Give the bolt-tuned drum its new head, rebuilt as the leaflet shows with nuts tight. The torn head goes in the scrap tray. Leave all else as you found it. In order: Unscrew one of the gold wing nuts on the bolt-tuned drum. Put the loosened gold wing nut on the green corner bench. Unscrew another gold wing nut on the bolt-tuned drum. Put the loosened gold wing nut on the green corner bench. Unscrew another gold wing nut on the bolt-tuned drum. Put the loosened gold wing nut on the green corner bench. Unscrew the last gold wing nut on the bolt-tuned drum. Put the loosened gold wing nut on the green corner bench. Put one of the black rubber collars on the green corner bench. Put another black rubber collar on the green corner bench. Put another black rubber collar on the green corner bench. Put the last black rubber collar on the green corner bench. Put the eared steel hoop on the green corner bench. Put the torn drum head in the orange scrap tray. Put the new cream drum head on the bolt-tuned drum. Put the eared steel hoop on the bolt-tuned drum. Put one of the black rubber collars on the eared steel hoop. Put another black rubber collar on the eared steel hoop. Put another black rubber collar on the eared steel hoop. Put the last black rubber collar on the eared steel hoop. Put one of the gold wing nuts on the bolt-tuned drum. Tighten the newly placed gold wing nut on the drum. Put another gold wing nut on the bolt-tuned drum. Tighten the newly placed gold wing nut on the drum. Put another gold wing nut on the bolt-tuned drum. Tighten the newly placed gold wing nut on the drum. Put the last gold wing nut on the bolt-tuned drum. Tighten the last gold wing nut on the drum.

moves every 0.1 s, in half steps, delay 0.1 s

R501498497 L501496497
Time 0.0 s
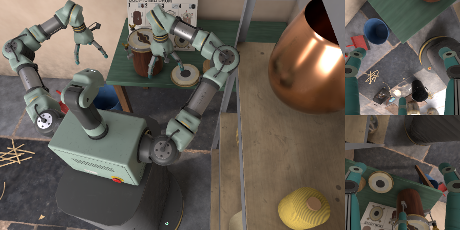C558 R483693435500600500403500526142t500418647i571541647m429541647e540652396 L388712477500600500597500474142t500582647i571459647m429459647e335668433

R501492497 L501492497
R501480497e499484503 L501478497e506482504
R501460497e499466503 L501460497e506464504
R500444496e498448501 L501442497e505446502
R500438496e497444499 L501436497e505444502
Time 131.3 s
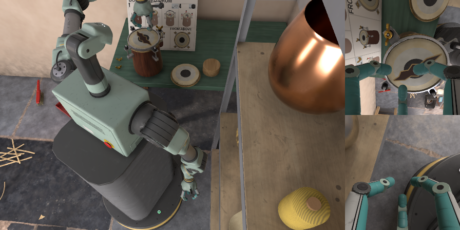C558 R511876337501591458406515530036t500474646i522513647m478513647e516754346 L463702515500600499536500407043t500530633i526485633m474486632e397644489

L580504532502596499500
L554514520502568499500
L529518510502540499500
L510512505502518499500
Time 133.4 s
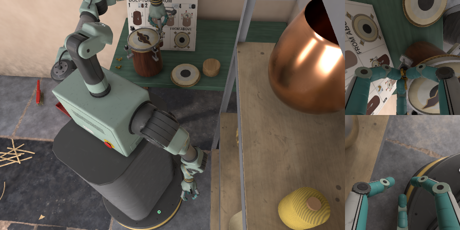C558 R511876337501591458406515530036t500474646i522513647m478513647e516754346 L475712521501600500537500407010t500516631i511496630m493491630e410650489

L496496495500360500500t500492495i490501495m502512495
L495496493500358500500m500516495e501518504
L497496491500360500500t500492495i492499497m498517496e501520504
L496496489500358500500t500493495i495499498m497513497
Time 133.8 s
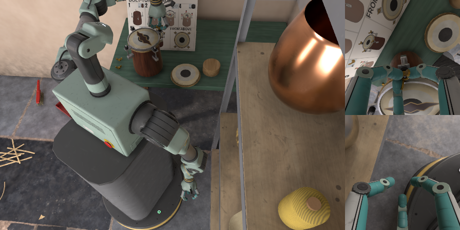C558 R511876337501591458406515530036t500474646i522513647m478513647e516754346 L474712521501600501594500465007t500516632i508496630m495491630e409652490

L500496487500360500500t500494496i498499500m497511498
L501496487500360500500t500495497i500498501m497510499
L504498488498362501500i499500499m497508500
L505498490498362501500t500495497i500500499m496508500
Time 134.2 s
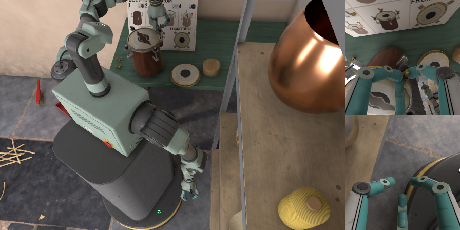C558 R511876337502591458406515530036t500474646i522513647m478513647e516754346 L473712520500600501588499547008t500517633i507496630m495491630e409654490

L507498491498362501500t500496497
L508498493500362500500
L508498493500362500500
L509498497501362502500t500494496i498501499m497509499e516524498
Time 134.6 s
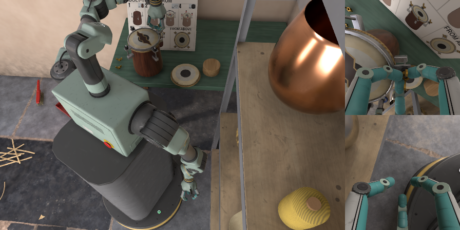C558 R511876337502591458406515530036t500474646i522513647m478513647e516754346 L474712519500600500524500597008t500517632i508496630m494491630e410657491

L508498499501362502500t500493496
L509498501501360502500m497510499
L507496502502360499500t500494497i498500499
L506498504502360499500
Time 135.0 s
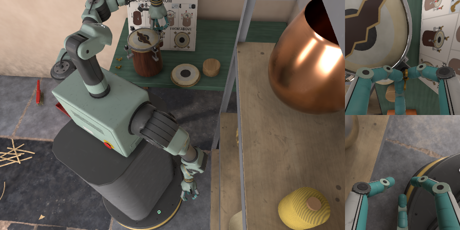C558 R511876337502591458406515530036t500474646i522513647m478513647e517754346 L475712519499600499444500583008t500517632i508496630m495491630e411661491

L504498505502362499500
L503498508500362500500
L500498506500362500500
L498498507500360500500t500495496i499500499m497508499
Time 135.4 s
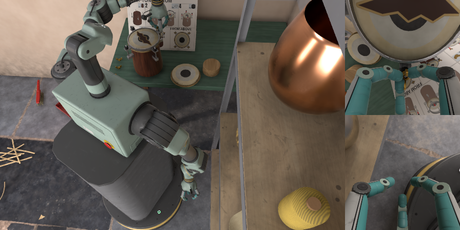C558 R511876337501591458406515530036t500474646i522513647m478513647e517754346 L476711519500600499401500514008t500517633i508496629m495491630e412664491

L496498508500368500500t500495497e511526500
L496498506500406500500i499500500m497508499
hold
hold
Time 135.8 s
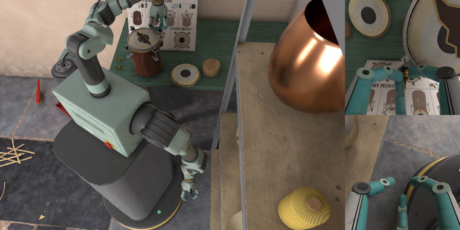C558 R511876337501591458406515530036t500474646i522513647m478513647e517754346 L476711520501600499415500447008t500517633i507496629m494491630e413667491

hold
hold
L492498501500502500500t500497499m500503500
L492498501500506500500t500501500i500501500m501500500
L489498500500508500500t500502500i501499500m499499500
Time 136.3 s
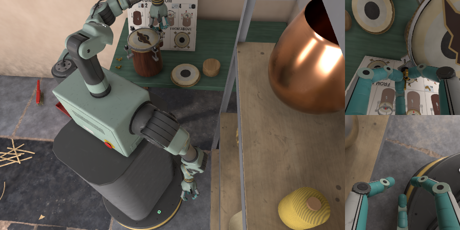C558 R511876337501591458406515530036t500474646i522513647m478513647e517754346 L476711520501600499417500445008t500517633i507496630m494491631e413667491

L489498500500518500500t500503500i502499500m497499500
L490498497500556500500t500504500i503498500m495499500
L493498498500600500500t500507500i510495501m488497501
L493498498502634499500t500512500i518491501m480492501
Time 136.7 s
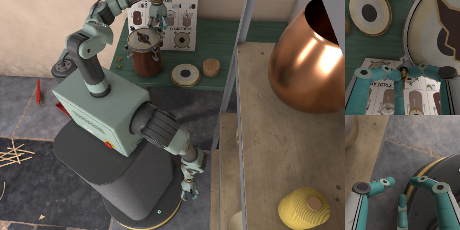C558 R511876337501591458406515530036t500474646i522513647m478513647e517754346 L475711520500600499408500462015t500521633i510493630m492488630e412666491

L496498500502646499500t500508500i517491502m479493501
L499498498500648500500i510494502m487498501
L499498498500646500500i503498501m496502501
L501496497500646500500
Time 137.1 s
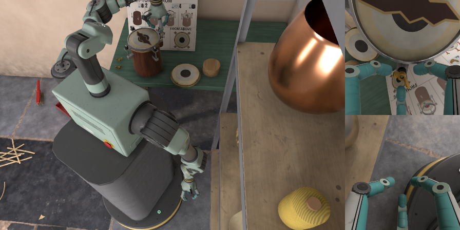C558 R511876337501591458406515530036t500474646i522513647m478513647e517754346 L474712520500600499411500545046t500530633i527485632m472483632e411661491

L499496496500646500500m502501501
L499496496500646500500
L497498497500646500500e501488497
L497496499500646500500
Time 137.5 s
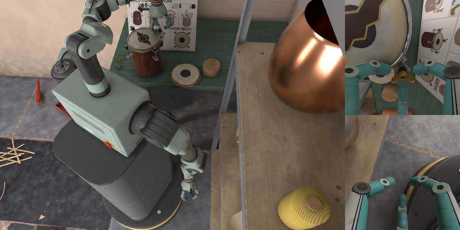C558 R511876337501591458406515530036t500474646i522513647m478513647e517754346 L475712520499600500478500598045t500530633i527485632m474484633e411658491

L497498499500646500500
L499496498500646500500
L499498498500646500500
L499498498500646500500
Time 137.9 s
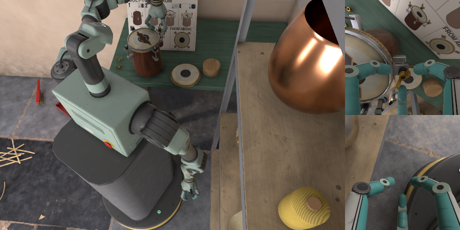C558 R511876337501591458406515530036t500474646i522513647m478513647e517754346 L475711520499600500562500579045t500530633i527485632m474484633e411655490

L499498498499646498500
L499496496499646498500
L497496497500646500500
L497496499500646500500
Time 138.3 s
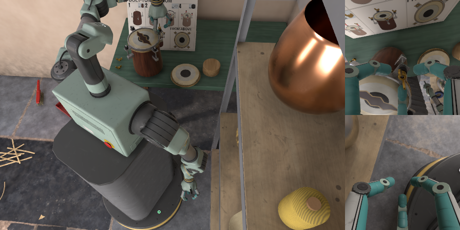C558 R511876337501591458406515530036t500474646i522513647m478513647e517754346 L475712520500600500600500502045t500530633i527485632m474484633e410652490

L497496499500646500500
L499498498500646500500
L499498498500646500500
L499498498499646498500
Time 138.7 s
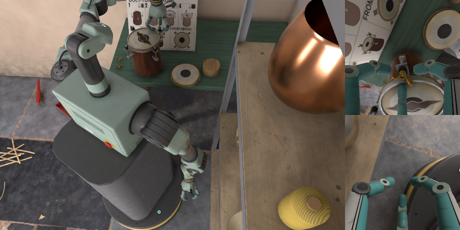C558 R511876337501591458406515530036t500474646i522513647m478513647e517754346 L475712520500600500565500424045t500530633i527485632m474484633e411649489

L499498496500646500500
L499496496500646500500e506498498
L499496498500638500500
L499496498500598500500
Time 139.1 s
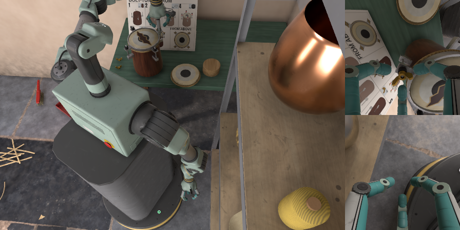C558 R511876337501591458406515530036t500474646i522513647m478513647e517754346 L475711520500600500483500401045t500530633i527485632m474484633e411648489

L497498499500550500500
hold
hold
hold
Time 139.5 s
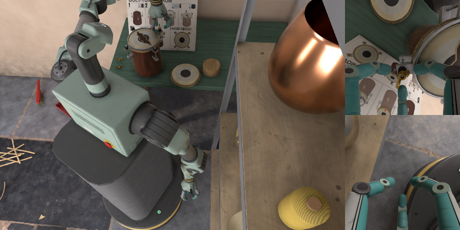C558 R511876337501591458406515530036t500474646i522513647m478513647e517754346 L475712520500600500453500412045t500530633i527485632m474484633e411648489

Lt500498500i497502501m504503500
L499498498500496500500t500490500i490506501m510506500
Lt500486500i490506500m511506500
L499498498500488500500i489506500m511506500
L499496496500448500500t500491499i495503499m505503499
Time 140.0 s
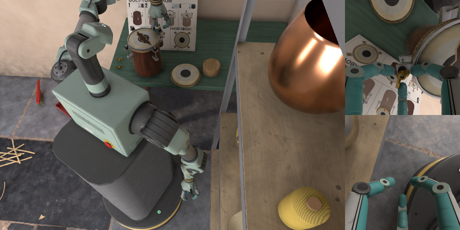C558 R511876337501591458406515530036t500474646i522513647m478513647e517754346 L475712520500600500454500411024t500519633i518490633m483490633e411648489

L499496496500402500500t500499500i495503500m504503500
L499496496500366500500t500498499
L499498498500354500500t500501498i499500499m501501499
L499498496500352500500t500496496i494503495m505503495
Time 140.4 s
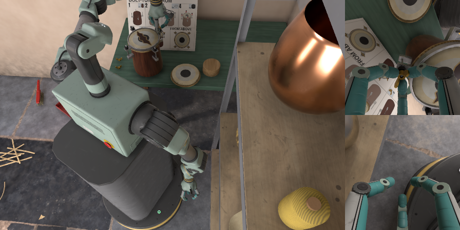C558 R511876337501591458406515530036t500474646i522513647m478513647e517754346 L474711520500600500510500400015t500517634i514492633m487493633e411649489

L499498496500352500500t500492494i489506491m510506492
L499496496502352499500t500489493i486508489m513507490
L500496496500352500500t500491495i487507491m511506492e505518502
L502494495500352500500
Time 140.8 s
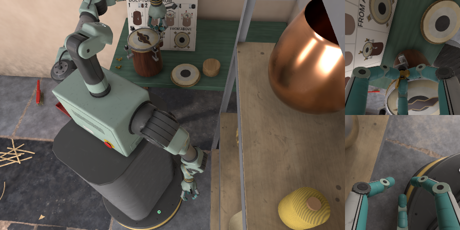C558 R511876337501591458406515530036t500474646i522513647m478513647e517754346 L474712520500600500584500445011t500515631i513493631m490495630e410651490

L502494495500352500500
L501494497500354500500
L501494497500354500500t500493495i488507492
L501494497500352500500i489506492m509504493
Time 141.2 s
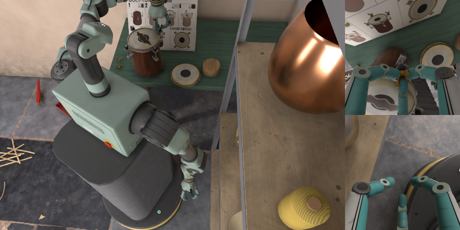C558 R511876337501591458406515530036t500474646i522513647m478513647e517754346 L475712519500600500595500530010t500514632i513493631m490495630e410654490

L501494497500352500500t500494495
L501494497500352500500i490506493m508504494e509522501
L501494497500352500500t500494496i490505493
L499494498500352500500
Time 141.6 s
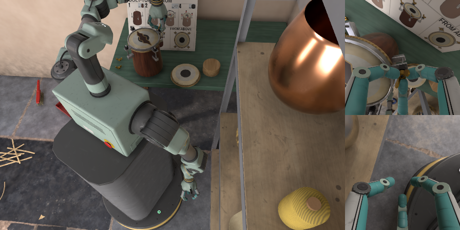C558 R511876337501591458406515530036t500474646i522513647m478513647e517754346 L475712520500600500537500593010t500514632i513493632m490495630e411657490

L499494498500352500500t500494496m508503495
L499494498500354500500
L499496498500352500500m507503495
L497496499500352500500
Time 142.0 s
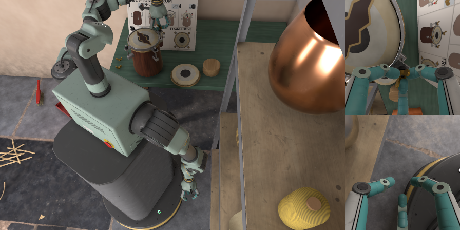C558 R511876337501591458406515530036t500474646i522513647m478513647e517754346 L475712520500600500451500587010t500515632i513493632m490496631e411660491

L497496499500352500500
L497496497500354500500e509528501
L497496497500354500500t500495496i491505494m507502495
L497494497500352500500
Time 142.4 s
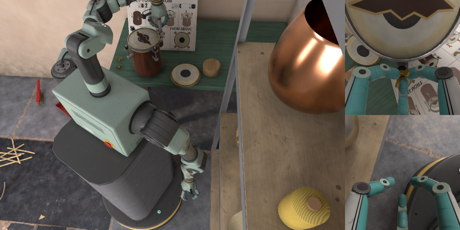C558 R511876337501591458406515530036t500474646i522513647m478513647e516754346 L475711520500600500401500517010t500514632i512493631m490496631e412664491

L499494496500360500500
L499494496500402500500
L499496496500450500500
hold
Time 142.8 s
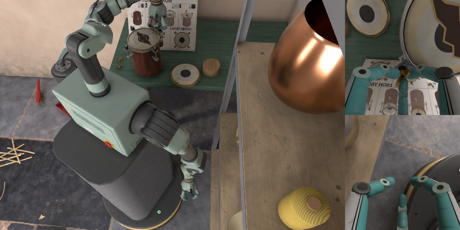C558 R511876337501591458406515530036t500474646i522513647m478513647e516754346 L475711520500600500416500446010t500515632i512493632m490496630e412667491

hold
Lt500497497i494503496m504501497
Lt500497498i495502497m503501498
L500494496500502500500t500499499i498501499m501500499
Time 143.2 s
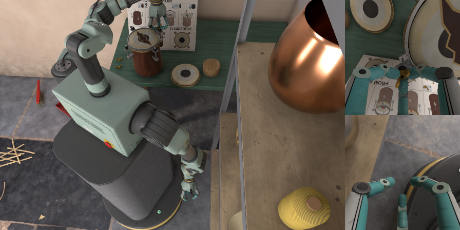C558 R511876337501591458406515530036t500474646i522513647m478513647e516754346 L475712520500600499417500444011t500515632i512493632m490496630e412667491

L500494494500504500500t500501500i501500500m499500500
L500496494500508500500t500502500i502499500m498499500
L500496494500518500500t500503500i503499500m498498500
L500496494500556500500t500504500i504498500m497498500
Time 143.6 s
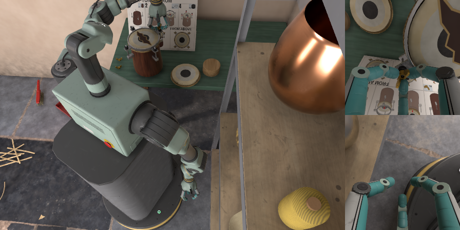C558 R511876337501591458406515530036t500474646i522513647m478513647e516754346 L475711520500600499415500447015t500517632i514492632m487495631e412667491

L500496496500598500500t500513502i510494501m488492501
L499498496500632500500t500514501i510494501m485489501
L499498498500642500500t500509500i508495500m485487500
L499498498500646500500m489489500
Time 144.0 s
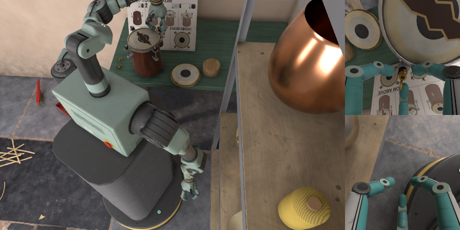C558 R511876337501591458406515530036t500474646i522513647m478513647e516754346 L475711520500600499401500512043t500530633i524487633m473485632e412663491

L499498498502644499500m498498501
L497496499502646499500i501499500m503502501
L497496499500644500500m505504501
L497496499500646500500e506488498
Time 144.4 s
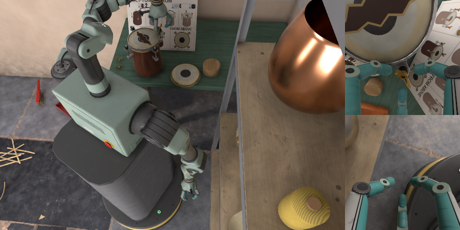C558 R511876337501591458406515530036t500474646i522513647m478513647e516754346 L475711520499600500446500584045t500530633i526485632m472484633e411659491

L499498498500644500500
L499498498500646500500
L497498499500644500500
L499498496500646500500
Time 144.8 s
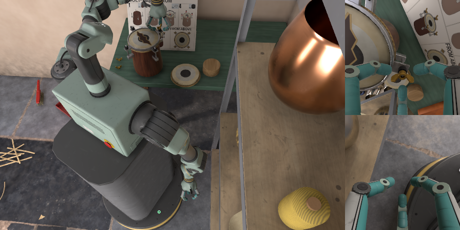C558 R511876337501591458406515530036t500474646i522513647m478513647e516754346 L475711520499600500530500595044t500530633i526485632m474485633e411656490

L499496496500644500500
L499496496500646500500
L497496499499646498500
L497498499499646498500
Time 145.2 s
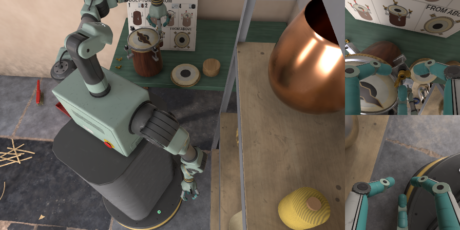C558 R511876337501591458406515530036t500474646i522513647m478513647e516754346 L475711520499600500593500538044t500530633i526485632m474485633e411653490

L497498499500644500500
L499496498502644499500
L499496496500644500500
L499498496500646500500
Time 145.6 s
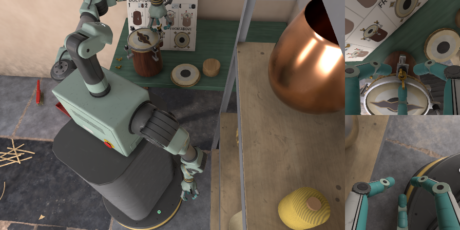C558 R511876337501591458406515530036t500474646i522513647m478513647e516754346 L475711520500600501589500454044t500530633i526485632m474485633e411650489

L499498498500646500500
L499496498500646500500
L499496498500636500500
L497498499500596500500
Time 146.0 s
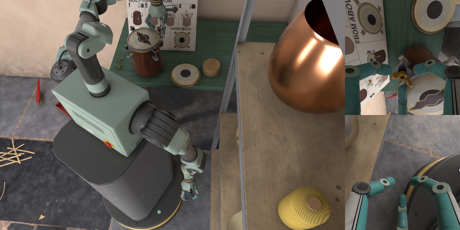C558 R511876337501591458406515530036t500474646i522513647m478513647e516754346 L475711520500600500522500402044t500530633i526485632m474485633e411648489

L499498498500550500500
hold
hold
hold
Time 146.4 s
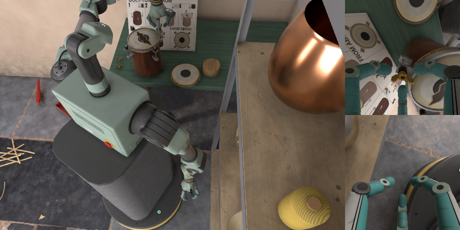C558 R511876337501591458406515530036t500474646i522513647m478513647e516754346 L475711520500600500500500400044t500530633i526485632m474485633e411648489

L499496498500506500500t500498500i497502500m504502500
L499498498500514500500t500490500i490506500m511506500
L499498498500520500500
L499498498500512500500t500488500i490506500m511506500
L499496498500464500500t500491500i496502500m505503499e503516501
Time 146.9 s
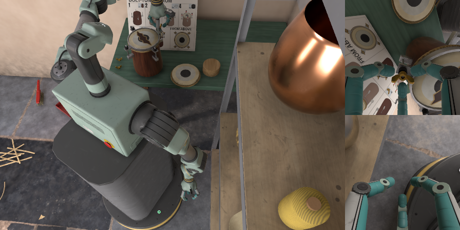C558 R511876337501591458406515530036t500474646i522513647m478513647e516754346 L475711520500600500492500400025t500521633i518490633m483490633e412648489

L497496499500408500500i496502500m505503500
L497498499499368498500t500499500i496502500m501500500
L496498500500354500500t500502499i498500499m502501499
L496498500500352500500t500498497i493503495m507504495
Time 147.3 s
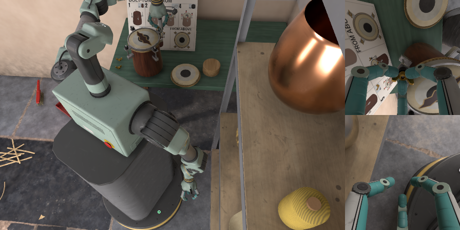C558 R511876337501591458406515530036t500474646i522513647m478513647e517754346 L475711520501600500543500410015t500515633i515493633m486492633e411650489

L495498498500352500500t500493495i488505491m512507491
L495498498500352500500t500491494i485506489m514508489
L497496497502352499500t500493496i488504492
L495496498500350500500t500492496i488502494m513509490
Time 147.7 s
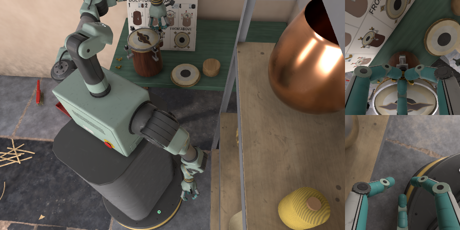C558 R511876337501591458406515530036t500474646i522513647m478513647e517754346 L475711520500600500597500476010t500513630i512497630m489493632e411652490

L495496498500350500500
L495496498500350500500
L496498495500352500500t500493496i489501494m512508491
L496498495500352500500t500495497i491500496m510507492
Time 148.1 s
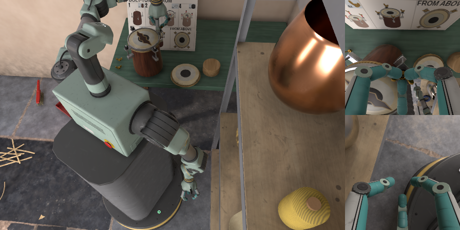C558 R511876337501591458406515530036t500474646i522513647m478513647e517754346 L475711520500600500579500561009t500513631i512497631m488493632e410654490

L496498495500352500500t500496497i492499497m509507493
L498498494500350500500t500496498i493498498m508506494
L498498494500352500500t500497498i494498498m507506494
L498498494500352500500i495497498e507526502
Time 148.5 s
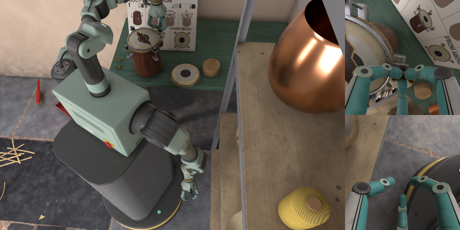C558 R511876337501591458406515530036t500474646i522513647m478513647e517754346 L474711520500600500501500600010t500513631i512497631m488493632e410657491

L500498494498352501500t500498498i495497499m507505495
L500498494498350501500i496497499m507505495
L500498496500352500500
L500498496500352500500t500497498i495497498m508505494
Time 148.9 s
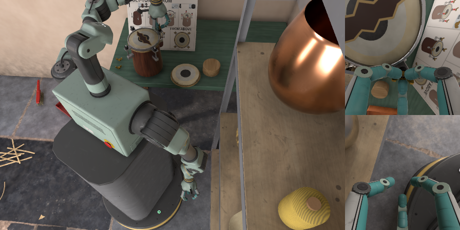C558 R511876337501591458406515530036t500474646i522513647m478513647e517754346 L474711520500600499423500564010t500513631i512497631m488493632e411661491

L500498496500352500500i494498498m509506493
L501498497500352500500
L501498497500360500500t500497498
L501498497500400500500
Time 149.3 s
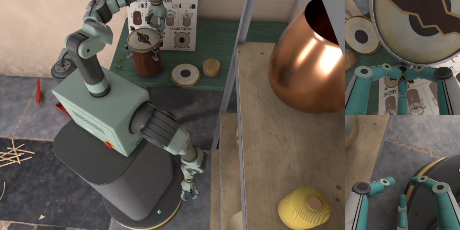C558 R511876337501591458406515530036t500474646i522513647m478513647e517754346 L475711520500600499402500480010t500513630i512496631m488493632e411665491

hold
hold
hold
L499498498500500500500t500499500i496496500m507505495
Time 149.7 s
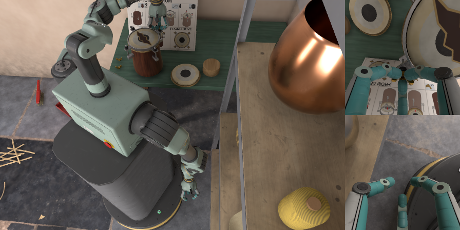C558 R511876337501591458406515530036t500474646i522513647m478513647e517754346 L475711520500600499414500449010t500513630i512496631m488493632e412666491

Li497498500m505504496
L499498498500502500500i499499500m502501499
L499498498500504500500t500501500i501500500m499500500
L497498499500508500500t500502500i502499500m498499500
